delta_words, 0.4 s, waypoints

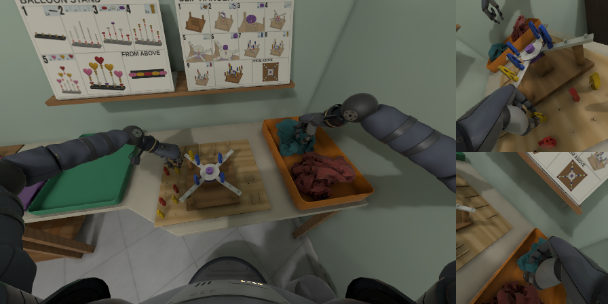R 287 415 435, 0 100 0, -32 0 95, 8, tips 15 31 125, 16 63 126, 6 44 74, -10 40 66, -21 39 60. L -240 572 410, 0 100 0, -99 0 -16, 0, tips 15 -36 125, 16 -57 125, 6 -43 72, -10 -41 64, -21 -40 58. Base. Head 0 49. Camera 636, 0 75 66, 100 0 0

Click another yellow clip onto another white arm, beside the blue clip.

R right 0 close 1t500500500i500500500m500500500r500500500l500500500 L up 58 away 1t502486495i503514494m500500495r499500495l500500497 B500500500
